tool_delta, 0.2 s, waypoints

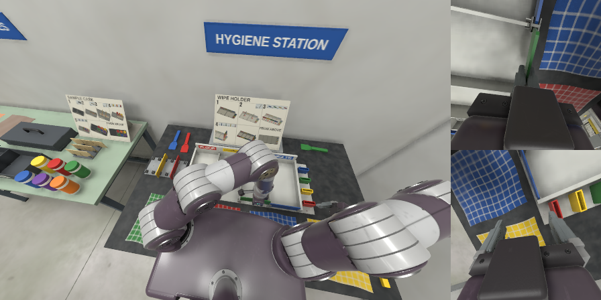R 434 741 150, -40 90 15, 36 0 93, 92. L 159 818 247, -1 100 0, -16 0 -99, 7. Base. Camera 875, 0 81 58, 100 0 0

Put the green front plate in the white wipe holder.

R500500500 L500500505500500500493 B500500500
